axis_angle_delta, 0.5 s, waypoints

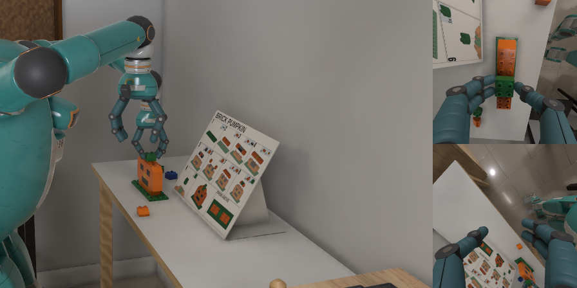R 338 -307 326, 1 1 -100, -92 39 -1, 56, tips 0 -37 146, 12 36 147, -12 36 147. L 417 219 128, 1 0 -100, -97 -23 -1, 30, tips 0 23 146, 12 -24 147, -12 -24 147. Base. Camera 234 -1679 681, 20 94 -26, 98 -19 4

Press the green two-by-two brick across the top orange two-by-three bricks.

right position: 0.0 0.0 0.0; rotation: -0.01 0.39 0.92 0.6; thumb: 0.0 0.0 0.0; index: 0.0 0.0 0.0; middle: 0.0 0.0 0.1
left position: 0.0 0.0 -0.3; rotation: -0.73 0.69 -0.01 0.1; gripper: 2.6; thumb: 0.0 -0.1 0.0; index: 0.0 0.2 0.0; middle: 0.0 0.1 0.0
base: 0.0 0.0 0.0
